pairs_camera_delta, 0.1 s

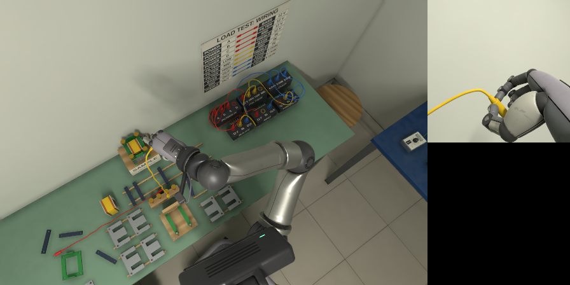R -158 5 777, -49 -9 86, -64 -63 -44, 1, tips 17 29 90, 17 47 91, 5 38 53, -9 36 47. Base. Camera 1329, 1 -40 -92

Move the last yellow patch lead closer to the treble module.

position x=-1 y=+0 z=+0 rotation rx=-0.1 ry=-0.1 rz=+0.0 grip=-1 thumb thumb_x=+1 thumb_y=+8 thumb_z=-4 index index_x=+0 index_y=-8 index_z=-5 middle middle_x=+0 middle_y=+0 middle_z=+0 ring ring_x=+0 ring_y=-1 ring_z=+1 | base forward=-4 left=-17 turn_left=+0.0
